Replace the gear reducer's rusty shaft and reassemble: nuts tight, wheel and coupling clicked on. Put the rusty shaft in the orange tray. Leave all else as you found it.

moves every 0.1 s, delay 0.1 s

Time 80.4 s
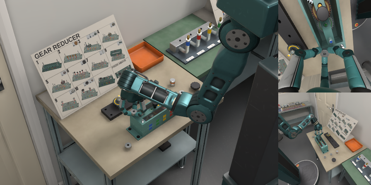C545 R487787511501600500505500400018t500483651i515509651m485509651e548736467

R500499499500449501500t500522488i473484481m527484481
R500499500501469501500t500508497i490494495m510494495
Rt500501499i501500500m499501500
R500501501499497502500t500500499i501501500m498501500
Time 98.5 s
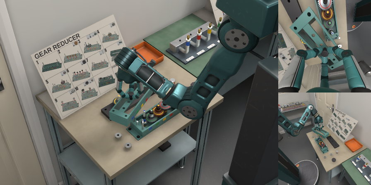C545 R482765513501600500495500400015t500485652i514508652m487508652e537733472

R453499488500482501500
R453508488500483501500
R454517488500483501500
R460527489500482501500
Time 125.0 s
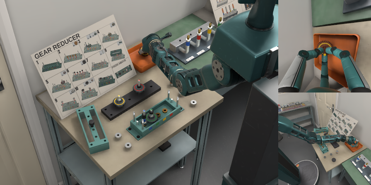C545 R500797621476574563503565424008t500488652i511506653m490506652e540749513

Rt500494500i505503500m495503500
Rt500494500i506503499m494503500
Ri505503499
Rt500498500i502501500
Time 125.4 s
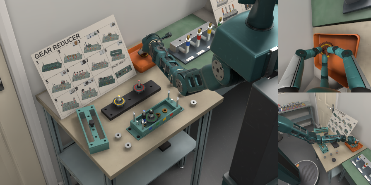C545 R500797621476574563503565424019t500482652i516509652m485509652e540749513

hold
hold
R501497497
R502494495
R502494494
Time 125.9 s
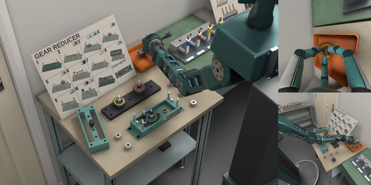C545 R501796620476574563503565424022t500481652i517510653m484509652e540750511

R502494494
R501496496
hold
hold
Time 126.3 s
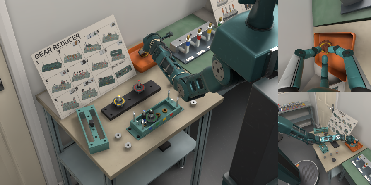C545 R501794618476574563503565424022t500481652i517510653m484509652e541752509

hold
R500498500
R500493500e500494500
R500487500e500486500
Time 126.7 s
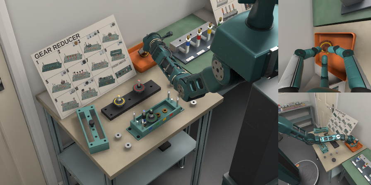C545 R501793618476574563503565424022t500481652i517510653m484509652e541751509

R500479500e500481500
R501475500e501480499
R501475500e501480499
R500479500e500480500
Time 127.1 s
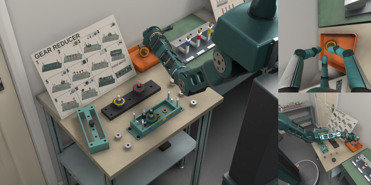C545 R502782618476574563503565424022t500481652i517510653m484510652e541742509

R500481500e500480500
R500480500e500480500
R500480500e500480500
R500480499e500480500
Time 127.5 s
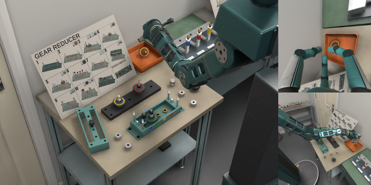C545 R501773618476574563503565424022t500481652i517510653m484510652e541734509

R500479499e500480500
R500479500e500479500
R500480500e500479500
R500482500e500479501
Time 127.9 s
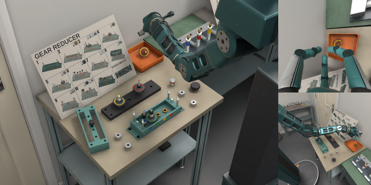C545 R501764618476574563503565424022t500481652i517510653m484510652e541724508

R500488500e500481501
Re500489501
hold
hold
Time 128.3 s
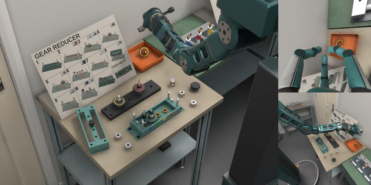C545 R502761618476574563503565424022t500481652i517510653m484510652e541719509

hold
hold
R500498495499500500500t500501500i499500500
R499498488497500499500
R496500477494500498500
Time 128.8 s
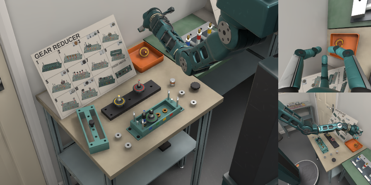C545 R501761617476575562503564423021t500481652i517510653m484510652e542721507

R494500467492501497500
R491500459490500497500
R490499454490500497500
R489499453490500497500
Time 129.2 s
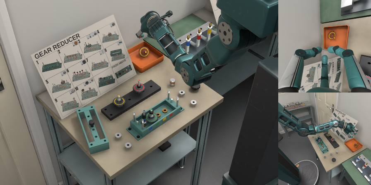C545 R499761604479582553505555417021t500482652i516509652m484510652e542725499

R488500455490501497500
R487500457490501497500
R486500458490501496500
R485500460490501496500
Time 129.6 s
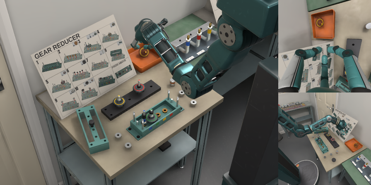C545 R494761581484590540507541409021t500482652i516509652m484510652e541730489

R484503461490501497500
R482511462490501497500
R481519463490500497500
R481526465490500497500
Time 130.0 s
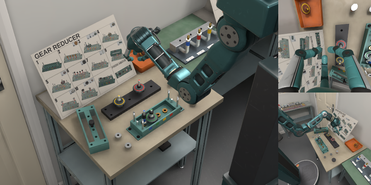C545 R487765563490596526508527404021t500482652i516509652m484510652e538730484

R480531466490501496500
R478531467491501496500
R477529469491501497500
R479525473490500497500
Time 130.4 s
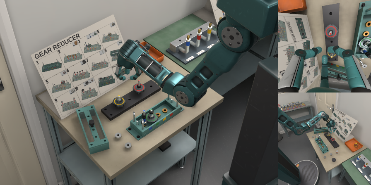C545 R479776549495599514508515401021t500482652i516509652m484510652e535730483

R482519477491500497500
R487512485493501498500
R492507491496500499500
R497503496498500500500
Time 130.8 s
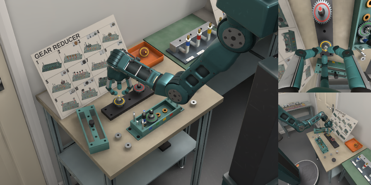C545 R472785539500600502507502400021t500482652i516509652m484510652e528727483

hold
hold
hold
hold
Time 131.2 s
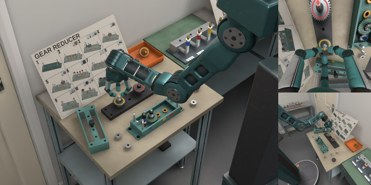C545 R471786538500600500507500400021t500482652i516509652m484510652e528726484

R500505500
R500509500
R500512500
R500513500t500503500i498499500m502499500
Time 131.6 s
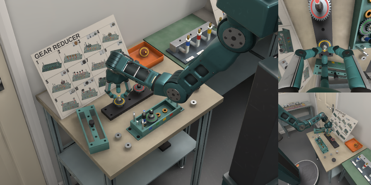C545 R471789538500600500507500400021t500482652i516509652m484510652e527726484

R500511500t500505500i496497500m504497500
R500507500t500505500
Rt500505500i495497500m505497500
Rt500505500i495497500m505497500
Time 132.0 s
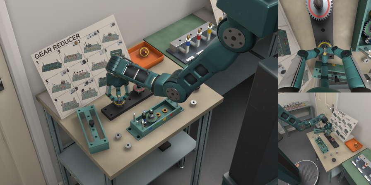C545 R471793538500600500507500400011t500488652i512507653m488507653e527726484

Rt500505500i495497500m505497500
Rt500499500i500500499m505497500
Rt500504498i494497497m504497497
R500501500t500510494i487493492m511494492
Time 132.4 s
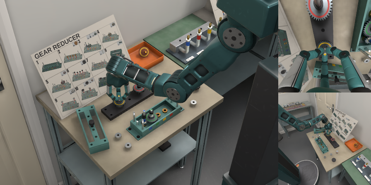C545 R471793537500600500507500400007t500488653i511506653m491505653e527726484

Rt500513494i484491491m513493491
hold
R500498500
R500493500t500511494
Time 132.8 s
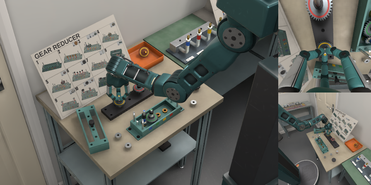C545 R471793537500600500507500400004t500490653i510506653m492505652e527726484

R500485500t500512494i485491491
R500476500t500513493i483490489m515491491
R501469500t500512494i485490491m513493492
R506472498500502500500t500513493i483489489m515492491
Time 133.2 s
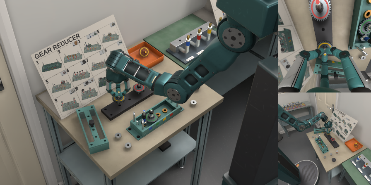C545 R471783538500600500507500400004t500490653i510506653m492505652e528727483

R513480495499505500500t500515492i481488488m516491489
R525490491499509500500t500515491i480488486m517490488
R535496487500511500500i481488487
R542499484500512499500i481488486
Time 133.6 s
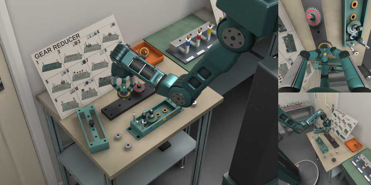C545 R481778534499600500496500400004t500490652i510506653m492505652e535731479

R546499483500513499500
R547500483499512499500
R545501483499512500500i481488487
R540505485500512500500
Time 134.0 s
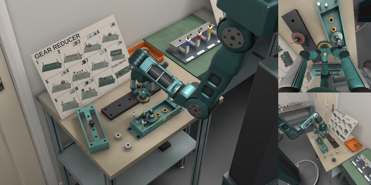C545 R502778527499600500477500403003t500490652i510506652m492505652e549735471

R532510488500512499500
R521516492500512499500
R511520496500512499500i481488487m517490489
R504517498499510499500i481488487
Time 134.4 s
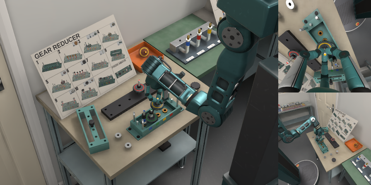C545 R512785523499600500459500409003t500490652i510506652m492505652e556736466

R500510500500507499500i481488487
R499504501500503500500i481487487
Ri481487487
Ri481487487
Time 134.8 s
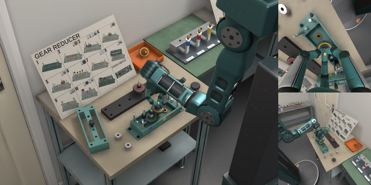C545 R512788523500600500454500411004t500490652i510506653m492505652e555736466

Ri481487487
Ri481487487
Ri481487487
Ri481487487
Ri481487487
Ri481487487
R501499499i481487487
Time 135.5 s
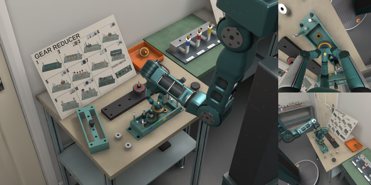C545 R512788523500600500454500411004t500490652i510506653m492505652e555736466

R501500500i481487487
R501502500i481487487
R500504500i481487487
R500505500i481487487
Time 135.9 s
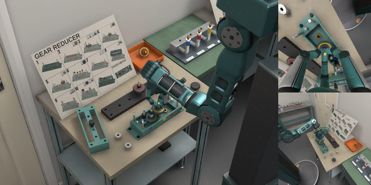C545 R512789523500600500454500411004t500490652i510506653m492505652e555736466

R500503500i481487487
R500501500i481487487
Ri481486487
Ri482486487
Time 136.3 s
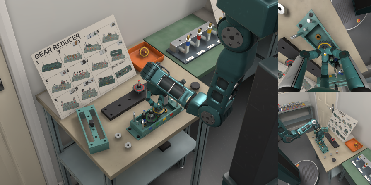C545 R512790523500600500454500411004t500490652i510506653m492505652e555736466

Ri481486487
R500500500i481486487
R500503500i482486487
R500505500t501515491i482486486
R500505500t501515491i482486486
R500505500t501512494i486489490m513493492
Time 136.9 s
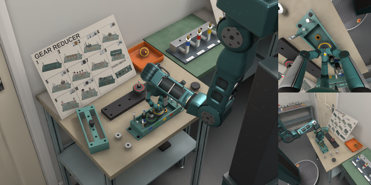C545 R512792523500600500454500411004t500490652i510506653m492505652e555736466

Rt500504498i495496497m504497497
Rt500499500i501500500m499500500
R501501499t500499500i501501500
Rt500498500i501501500m499501500
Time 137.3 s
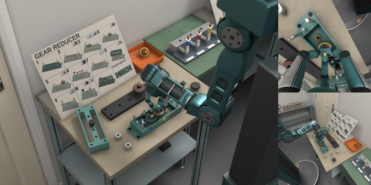C545 R512792523500600500454500411007t500489653i511506653m490506652e555736466

Rt500498500i502501500m498501500
Rt500495500i505503500m495503500
Rt500494500m493504500
hold
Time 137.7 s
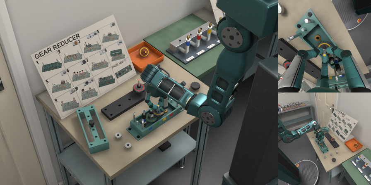C545 R512793523500600500454500411016t500484653i515509653m486508652e556736466

Rm498501500
hold
hold
R500491500500496500500t500496500i503502500m497502501
R499482499500491500500
